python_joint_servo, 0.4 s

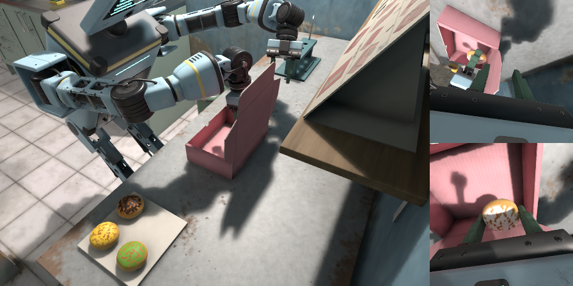R joints 128 -1 -82 59 81 -94 59, 624 28 92, 17 0 -98, 0 100 0, 64. L joints 136 37 -90 65 125 -73 -47, 669 182 184, 18 -62 -77, 96 27 0, 45. Torso joints 321. Camera 940 -627 657, -41 61 -67, 85 53 -3
right.servo_j([2.226, -0.012, -1.425, 1.024, 1.418, -1.646, 1.021])
right.gripper.move(0.064)
left.servo_j([2.375, 0.648, -1.578, 1.139, 2.185, -1.274, -0.816])
left.gripper.move(0.045)
torso.move(0.321)

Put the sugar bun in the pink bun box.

right.servo_j([2.228, -0.037, -1.424, 0.954, 1.413, -1.639, 0.978])
right.gripper.move(0.063)
